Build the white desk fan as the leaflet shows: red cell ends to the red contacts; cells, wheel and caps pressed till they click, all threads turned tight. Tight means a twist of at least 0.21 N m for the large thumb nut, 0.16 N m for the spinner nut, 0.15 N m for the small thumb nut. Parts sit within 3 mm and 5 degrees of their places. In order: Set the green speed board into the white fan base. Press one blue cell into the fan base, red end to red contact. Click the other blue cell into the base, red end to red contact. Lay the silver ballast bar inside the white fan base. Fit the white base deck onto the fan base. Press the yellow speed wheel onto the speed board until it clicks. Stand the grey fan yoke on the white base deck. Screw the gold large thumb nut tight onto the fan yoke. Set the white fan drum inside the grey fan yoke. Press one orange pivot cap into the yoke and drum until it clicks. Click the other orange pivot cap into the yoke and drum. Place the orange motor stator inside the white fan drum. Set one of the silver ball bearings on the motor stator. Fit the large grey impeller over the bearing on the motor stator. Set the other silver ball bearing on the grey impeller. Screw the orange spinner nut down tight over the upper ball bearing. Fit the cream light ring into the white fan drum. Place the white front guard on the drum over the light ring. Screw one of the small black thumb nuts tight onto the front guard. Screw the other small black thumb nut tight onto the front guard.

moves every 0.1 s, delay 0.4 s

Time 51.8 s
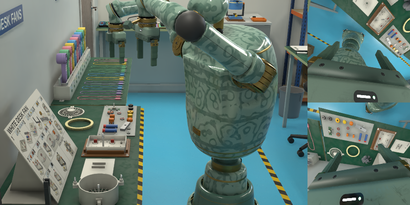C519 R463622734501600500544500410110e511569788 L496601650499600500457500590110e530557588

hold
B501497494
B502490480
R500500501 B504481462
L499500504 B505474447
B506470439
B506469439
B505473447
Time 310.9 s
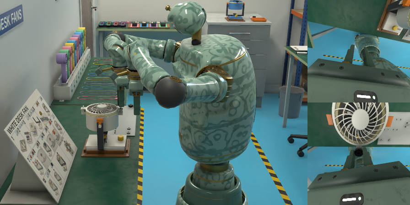C519 R471654678502600499474501597023e459603750 L488643629500600500500500600026e515601564

R499502500
R500501500
R500502500
hold
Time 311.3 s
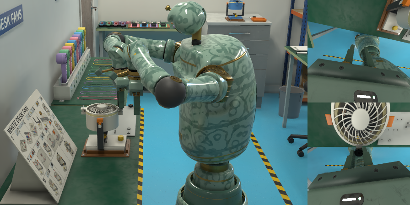C519 R471655678502600499474501597023e459604750 L488643629500600500500500600026e515601564

hold
hold
R499501500500523500500
R499501500500546501500
R499501500500556501500
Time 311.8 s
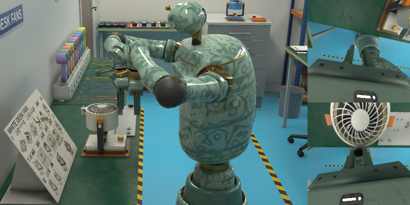C519 R471656678502600499474501597023e459604750 L488643629500600500500500600026e515601564

R499500500500557500500
R499500500500556500500
R499500500500556500500
R499500500500556500500
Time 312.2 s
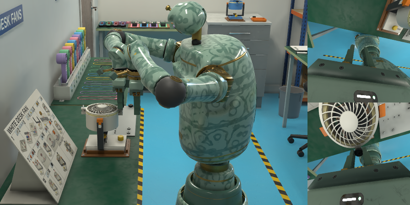C519 R471656679501600499516501599023e460600750 L488643629500600500500500600026e515601564

R499500500501557500500
R499500500501557500500
R499500499500557500500
R499500499500557500500
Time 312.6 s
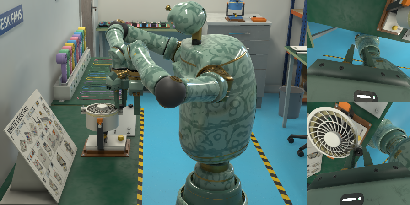C519 R471656679501600499583500556023e462590750 L488643629500600500500500600026e515601564

R499500500500557500500
R499500500500556501500
R499500499500556501500
R499500499500556500500
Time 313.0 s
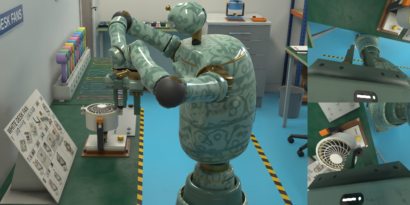C519 R471656679502600499598498478023e467580748 L488642629500600500500500600026e515601564

R499500500500557500500e510487492
R499500500500557501500e503496497
R499500500500557500500e500500499
R499500500500556500500e502498497
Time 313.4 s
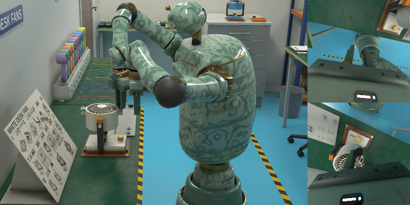C519 R471656679501600499551498414023e473570744 L488642629500600500500500600026e515601564

R499500500500553500500
R499500500500534500500
hold
hold
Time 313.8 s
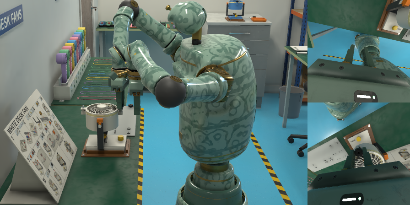C519 R471656679502600499471500404023e475567743 L488643629500600500500500600026e516601564

hold
R500500500500513501500
R500500500500525501500
R500500500500530500500
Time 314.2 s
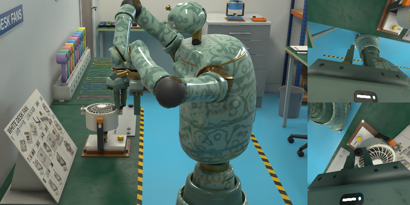C519 R471656679502600499437500423023e478564741 L488643629500600500500500600026e516601564

R500500500500528500500
R500500500500518500500
hold
hold
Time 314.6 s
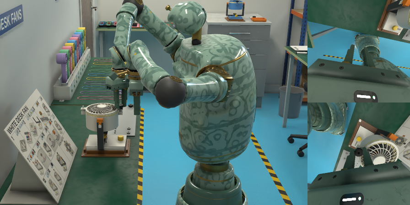C519 R471656679501600499421500439023e480562739 L488643629500600500500500600026e516601564

R500500500500500500510
hold
hold
hold
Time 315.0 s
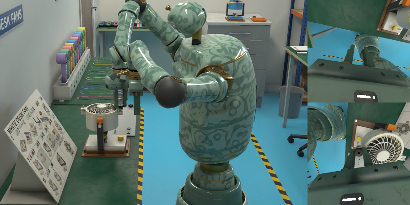C519 R471656679501600499409501458023e483559737 L488643629500600500500500600026e515601564

R500499500500499500500
R500499500500492500500
R500499500500483500500
R501499500500468500500
R501500500500455500500
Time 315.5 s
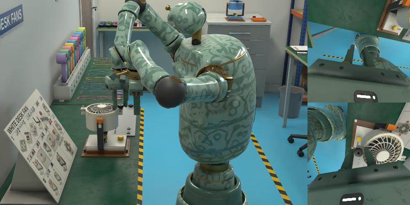C519 R471656679501600499409501458033e483559737 L488643629500600500500500600026e516601564

R500500500500448500500
R500500501500447500500
R500500501500447501500
R501500500500447501500
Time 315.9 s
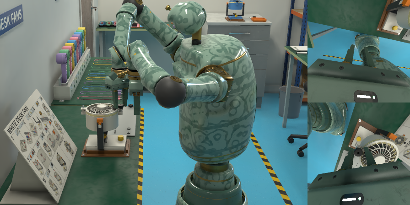C519 R471656678501600499429500430033e480562739 L488643629500600500500500600026e516601564

R501500500500447500500
R500500500501448500500
R500500500501448500500
R501500500500447500500
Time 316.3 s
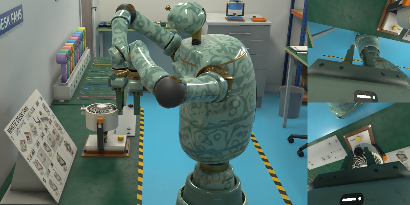C519 R471656679501600499499499400033e472571745 L488643629500600500500500600026e516601564

R501500500500447500500
R501500500500448500500
R500500500500447500500
R500500501500447500500
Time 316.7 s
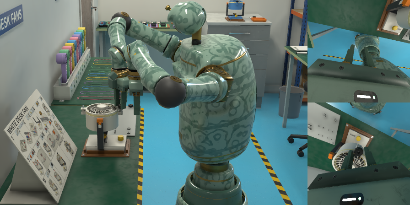C519 R471656678501600499570499428033e466581748 L488643629500600500500500600026e516601564

R501500501500447501500
R501500500500447501500
R501500500501447500500
R501500500501447500500
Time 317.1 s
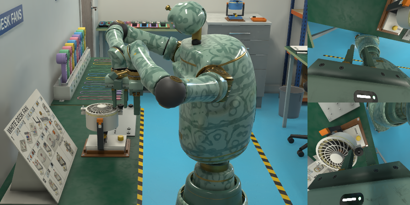C519 R471656678502600499600498497033e462591750 L488643629500600500500500600026e516601564

R501500500500447500500
R501500500500447500500e496527498
R501500500500448500500
R500500500500447500500
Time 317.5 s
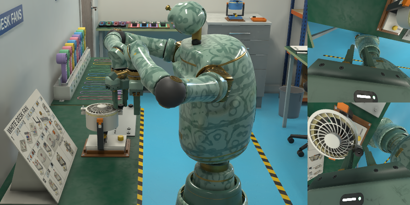C519 R471656679501600499573499568033e460600750 L488643629500600500500500600026e516601564

R500500500500447501500
R501500500500447500500
R501500500500448500500
R500500500500447500500
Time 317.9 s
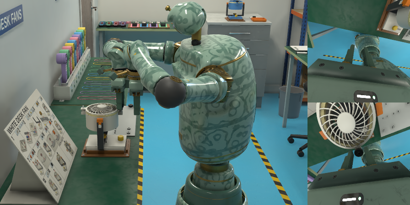C519 R471656679502600499504501600033e458611749 L488643629500600500500500600026e515601564

R501500500500447500500e501510497
R501500500500451500500
R501499500500468500500e501503498
R501500500500488500500
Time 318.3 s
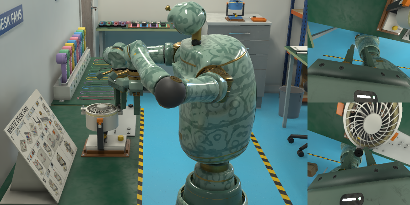C519 R471656679501600499433501574033e458619748 L488643629500600500500500600026e515601564

R500499500
R500500500500500500467
hold
hold
